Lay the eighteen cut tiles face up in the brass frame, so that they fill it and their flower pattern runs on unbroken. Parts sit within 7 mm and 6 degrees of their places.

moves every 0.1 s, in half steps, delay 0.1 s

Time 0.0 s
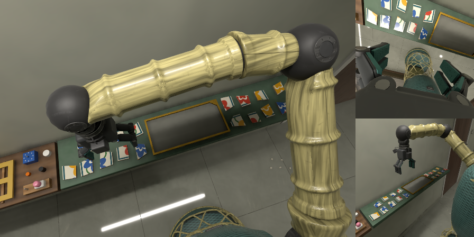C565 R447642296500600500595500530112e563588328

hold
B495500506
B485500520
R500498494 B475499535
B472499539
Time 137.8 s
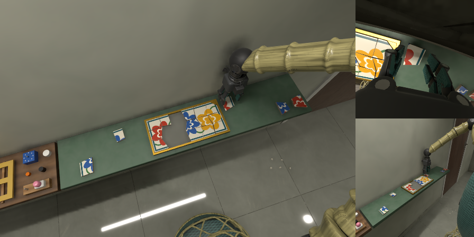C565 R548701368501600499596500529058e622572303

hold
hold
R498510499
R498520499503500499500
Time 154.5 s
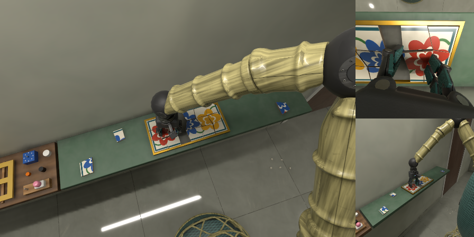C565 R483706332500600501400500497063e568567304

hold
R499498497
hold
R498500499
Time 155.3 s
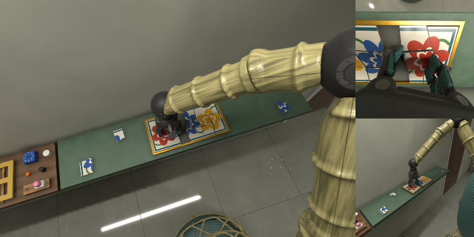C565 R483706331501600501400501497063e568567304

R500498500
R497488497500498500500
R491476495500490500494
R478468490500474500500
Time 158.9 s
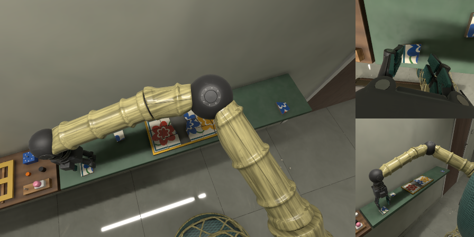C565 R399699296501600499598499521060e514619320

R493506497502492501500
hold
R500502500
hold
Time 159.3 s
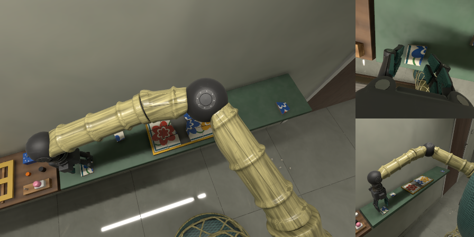C565 R397701295501600500596500527060e513620319

hold
R500510500
R502520501
R502526501
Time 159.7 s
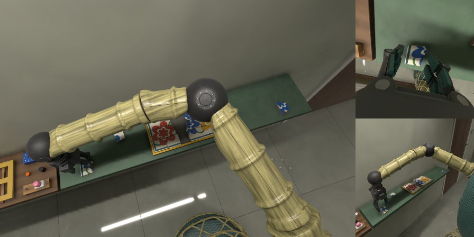C565 R397702295500600500596500526060e513621319

R500526500
R500522500
R500518500
R500510500
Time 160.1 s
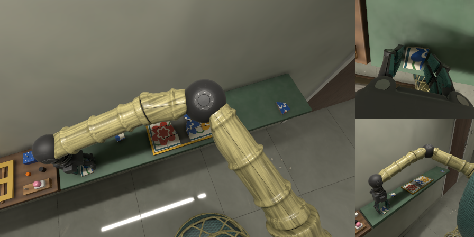C565 R397707295501600500596500526060e512623320

R500504500
hold
R500500500500500500488
hold
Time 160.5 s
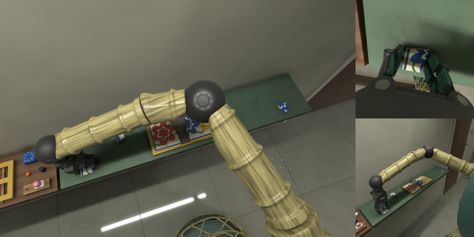C565 R397708295500600500596500526060e512624320

hold
hold
R500496500
R501490498500500500495
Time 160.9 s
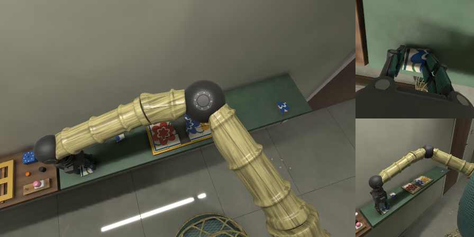C565 R397708295500600500596500526052e512624320

R501482498
R500474500
R500476500
R500486500
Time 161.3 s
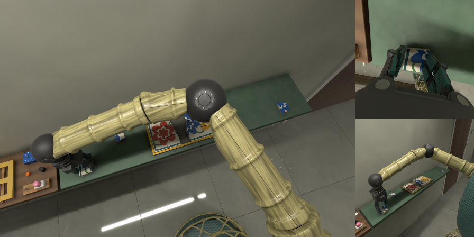C565 R397704295500600500596500526052e513622320

hold
hold
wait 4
R502500501
hold
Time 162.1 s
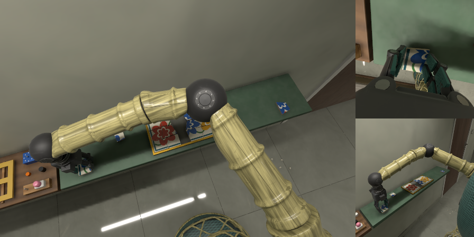C565 R397703295500600500596500526052e513621320

R500500500
hold
R500498500
R507492503500504500500
R518484509500508500500
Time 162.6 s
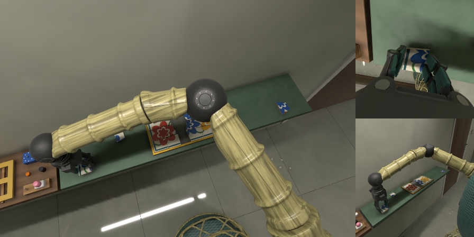C565 R397703295501600500597500526052e513621320

R547480524500522500500
R574480541498536499500e572464529
R594484552498544499500
R601486555500548500500
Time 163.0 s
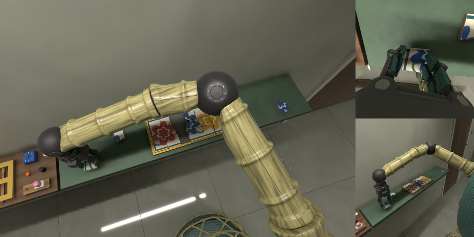C565 R406700300500600500599500511052e522616324

R603494556500550500500
R602496558498550499500
R604500559499550497500
R605498557501550498500
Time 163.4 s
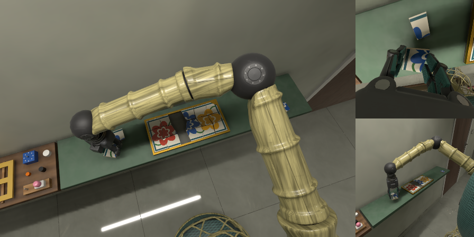C565 R431699314499600499596500470052e549608332

R603498556501550498500e597470509
R603498556501550498500e597472505
R603498556498550499500e597480505
R603498556498548499500
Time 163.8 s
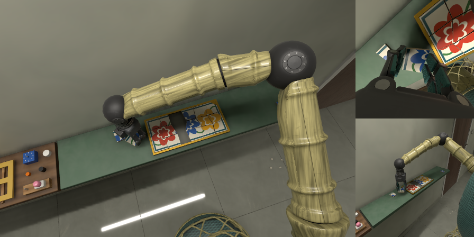C565 R450699325500600500581500441052e565604333

R602500558501548498500
R600500557501550498500
R597504554501548498500
R594508551500546500500
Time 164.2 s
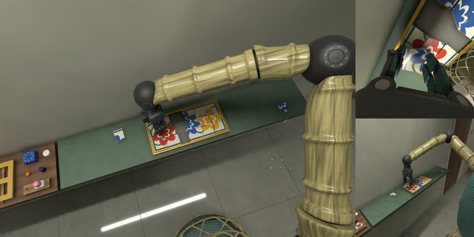C565 R475699339500600500550500413052e592600333

R578512542500538500500
R556512532499528497500
R532512518501516498500
R512510509501506498500
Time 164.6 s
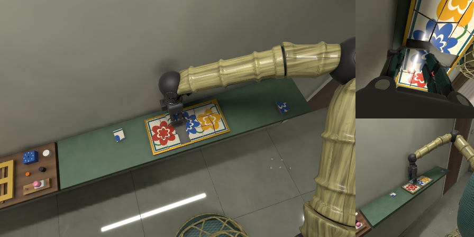C565 R490701347500600499527499404052e603601332

hold
R500502500
hold
hold
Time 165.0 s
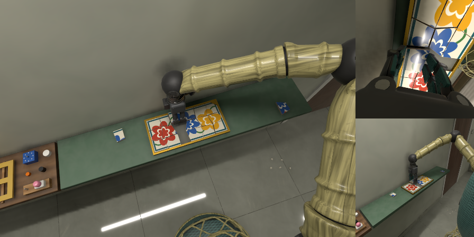C565 R491702348500600500526500403052e603601332

R500502500
R500508500
R500510500
R500510500
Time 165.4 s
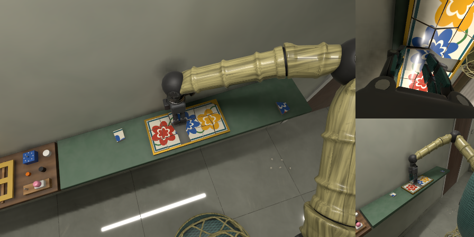C565 R491704348500600500526500403052e603602332

R498508499
R498508499
R500506500
R500504500
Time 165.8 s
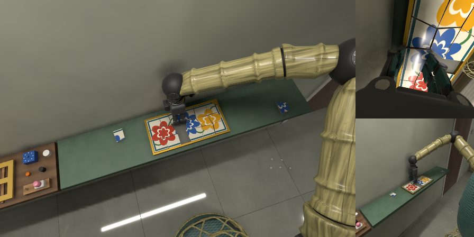C565 R491706348500600500526500403052e602603333

hold
R497500501
hold
R500498500
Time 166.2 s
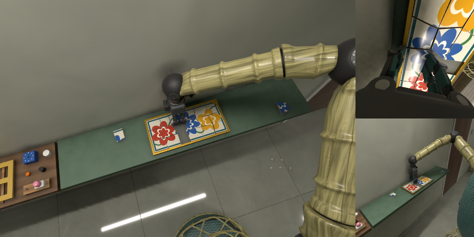C565 R491706348500600500526500403052e602603333

hold
hold
R500500500500500500514
R500500500500502500504
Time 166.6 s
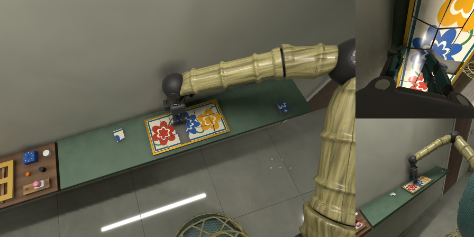C565 R491706348500600500526500403054e602603333

hold
hold
R498498499500498500500
R494488498500496500500
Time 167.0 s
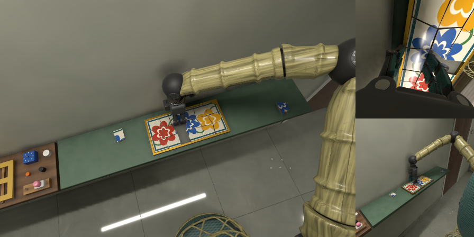C565 R491706348500600500525500403056e602603333

R488478493500490500493
R470472489500476500500
R451470483500460500500
R435476480500450500500
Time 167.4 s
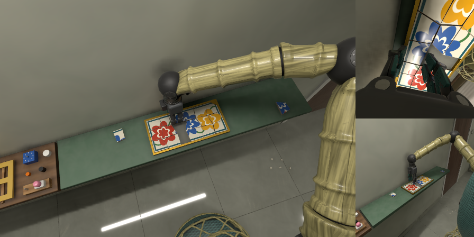C565 R485701346500600500542500409049e598602333

R431482478500444500500
R431492478500442500500
R431498480502444501500
R431500478500444500500
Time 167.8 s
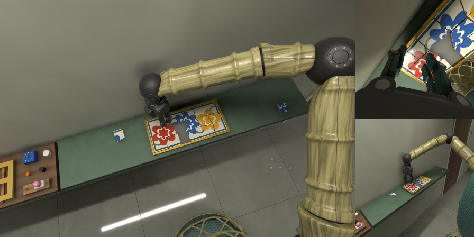C565 R472698342500600500572500430049e589604335

R431500478500444500500
R431500478499444502500
R431500480499444502500
R431500480500444500500
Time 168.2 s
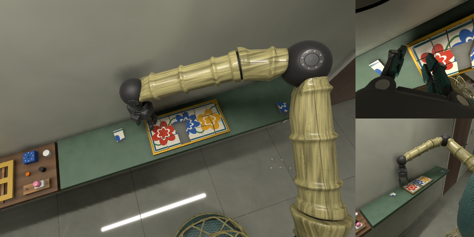C565 R455698337500600499596499471049e572610337

R429500479500444500500
R429500479499444502500
R432502483501444503500
R434504483502444501500
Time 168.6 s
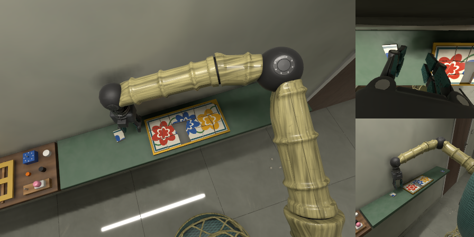C565 R440698333500600499599500513049e558615337

R434504482500448500500e439518492
R446508484500458500500
R461508490501470503500
R479506494501482503500
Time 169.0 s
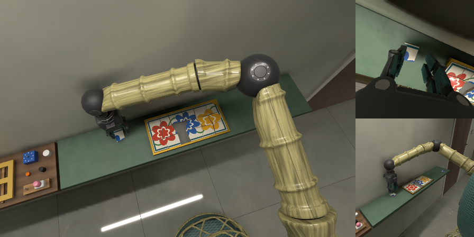C565 R429700330501600500590499543049e547619336

R491506496500492500500
R496504499500498500500
hold
hold
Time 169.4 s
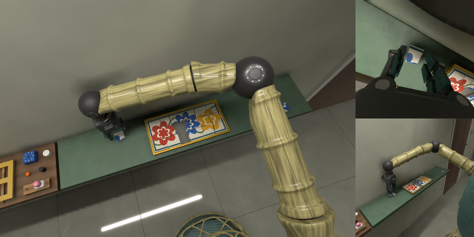C565 R427701330501600500588500547049e546620336

R502508501
R499520502
R499526502
R500526500
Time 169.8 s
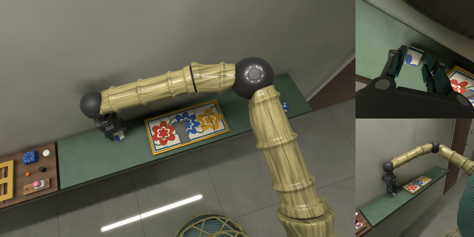C565 R427704330500600500588500547049e546621336

R501522498
R501518498
R500512500
R500506500
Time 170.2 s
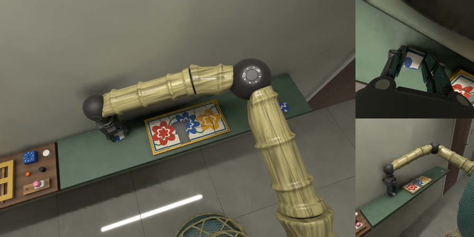C565 R427708330500600500589500547049e545624337

hold
R500500500500500500488
hold
hold
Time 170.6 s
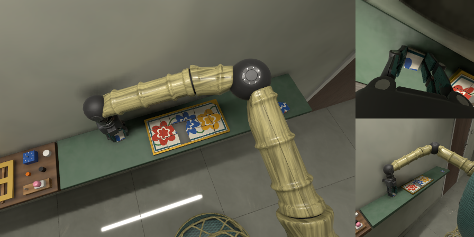C565 R427708330500600500589500547041e545624337

hold
R500498500
R500492500500500500495
R500486500
R501478498
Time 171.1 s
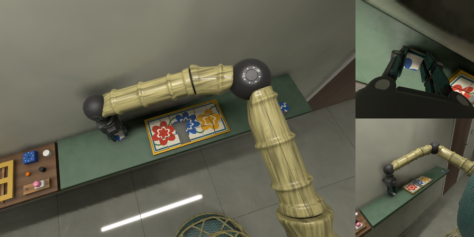C565 R427707330500600500589500547041e545623337

R501474498
R501480498
hold
hold
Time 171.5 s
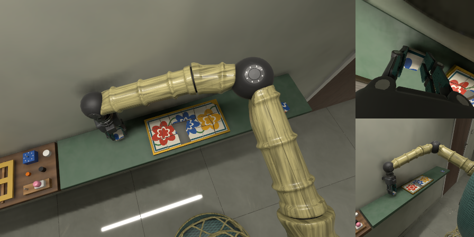C565 R428703330500600500589500547041e546622336

R498500499
hold
hold
R502492501500504500500
R509484499500510500500
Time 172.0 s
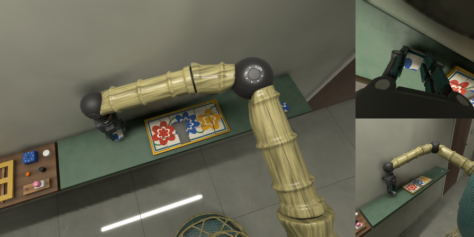C565 R427703330500600500589500546041e546621336

R520480497500524500500
R534480496500542500500
R540484496500552500500
R544488495500558500500
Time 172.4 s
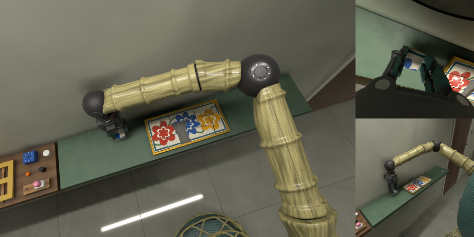C565 R433699329500600500597500525041e552616336

R544494495500558500500
R544496495500558500500
R544498495499558497500
R544500495499558497500
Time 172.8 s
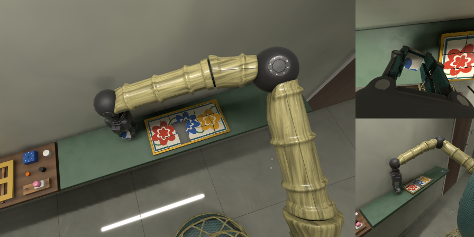C565 R442698328500600500598500481041e560609335

R544500495500560500500
R544500495500560500500e537464486
R546498496500558500500
R545498494500558500500
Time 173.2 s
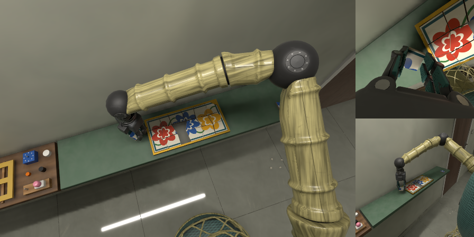C565 R452698328500600500581500441041e568602333

R544498495500558500500
R544498495500558500500
R544498495498558499500
R544500495498560499500
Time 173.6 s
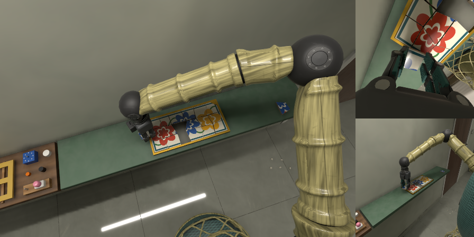C565 R462698327500600500548501412041e576596330

R544498495501560498500
R544500495501558498500
R544498495500558500500
R544498495500558500500
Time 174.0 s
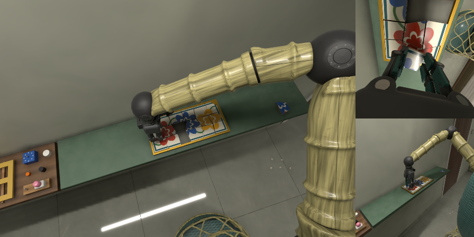C565 R471698326500600500506500400041e582589326

R544498495500558500500
R543500495500558500500
R545500494500558500500
R544498495500558500500e521462467
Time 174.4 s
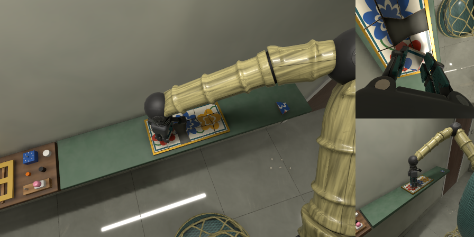C565 R481698325500600500463500407041e589582320

R544498495500560500500
R544498495499560497500
R544504495501556498500
R542510497500552500500
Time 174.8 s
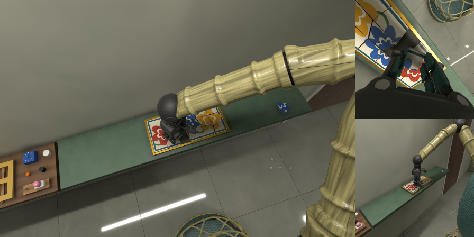C565 R490698324500600500430500428041e592576315

R532512495500544500500
R523512496500534500500
R513512499500520500500
R506510500
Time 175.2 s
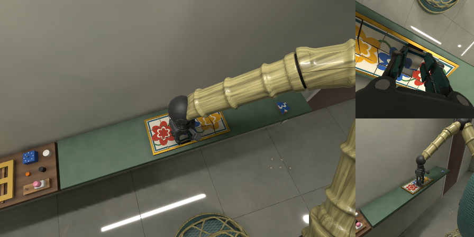C565 R497701323500600501410500457041e594571310

hold
hold
hold
hold
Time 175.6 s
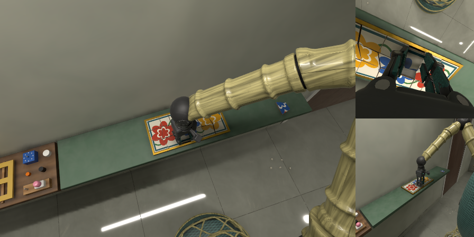C565 R498702323500600500409500458041e594572310

hold
R500504500500502500500
R500508500
R501512498
R501512498
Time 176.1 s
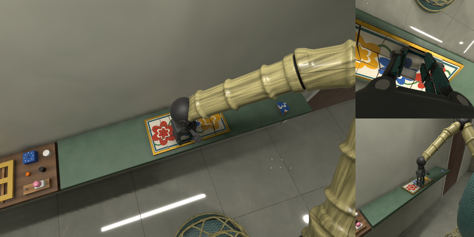C565 R498704323500600500409500459041e593572310

R500510500
R498508499
R498506499
hold
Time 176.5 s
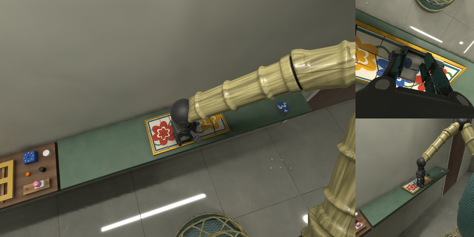C565 R498706323500600500409500459041e592572311

hold
hold
R501500498500500500514
R501500498500500500504
R504494501
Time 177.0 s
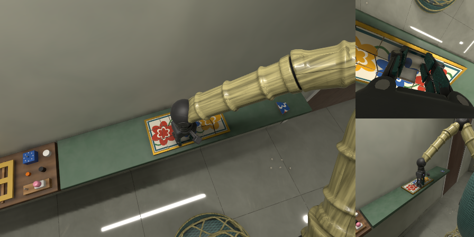C565 R498706323500600500409500459052e592572311

R509484504500496500500
R531476509500486500525
R563470520500472500500
R591472530501460498500
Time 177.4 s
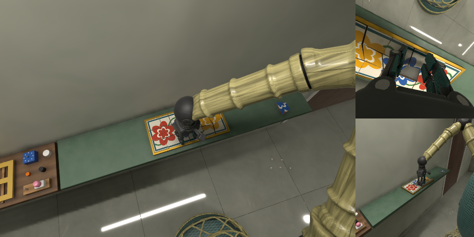C565 R505701326500600500414500449063e603574311

R604478535501454498500e626532494
R607488534499452497500e628540491
R607494534500452500500e627548486
R609500535501452498500e625556485
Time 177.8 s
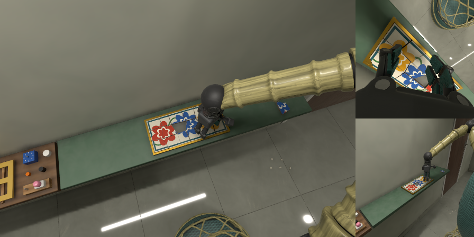C565 R528698333499600500437500423070e632582309

R609500535501452498500e620562481
R608502537499452497500e615564473
R608500537499452497500
R608500537501452498500
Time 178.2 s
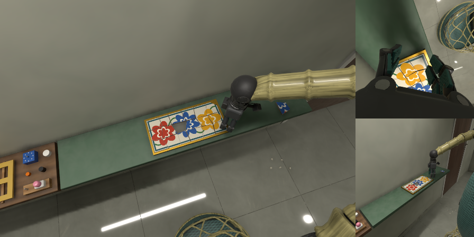C565 R551698341499600500468499405070e658597303

R609500535501452498500
R609500535501452498500
R606500536501452496500
R608500537501450496500
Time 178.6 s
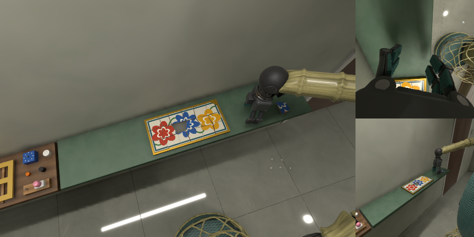C565 R572698348499600500498500400070e675611296

R608500537501450498500
R606502536501452498500
R602504534501454496500
R589508531501460496500e540602472
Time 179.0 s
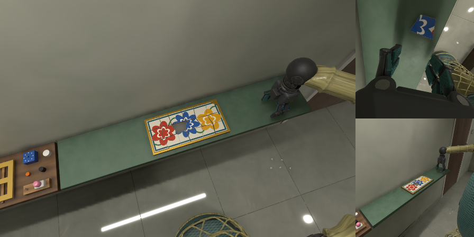C565 R595698356499600500534500406070e691632286

R570510524500468496500e527598485
R549510517500478496500e516574491
R525510507
R507504503501496498500
